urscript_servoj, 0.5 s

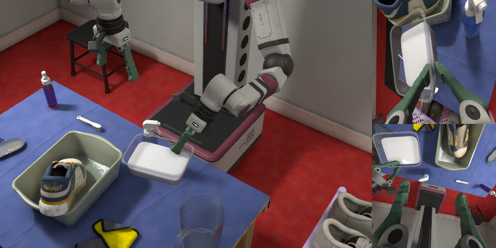R joints 89 -7 30 -164 111 -149, 523 74 407, 0 0 -100, 0 -100 0, 100. L joints 13 33 88 -128 68 -71, 504 251 200, 52 -31 -79, -83 -38 -40, 3. Torso joints 516. Camera 1158 787 1075, -58 -45 -68, -60 80 -1
servoj([1.5511, -0.1248, 0.5219, -2.8579, 1.9351, -2.5970]) # right
rq_move(0) # right
servoj([0.2323, 0.5836, 1.5345, -2.2403, 1.1836, -1.2369]) # left
rq_move(247) # left
set_torso([0.516])

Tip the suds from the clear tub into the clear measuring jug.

servoj([1.5444, -0.1253, 0.5373, -2.8600, 1.9430, -2.5954]) # right
servoj([0.2867, 0.6782, 1.3961, -2.1488, 1.1030, -1.0971]) # left
rq_move(255) # left
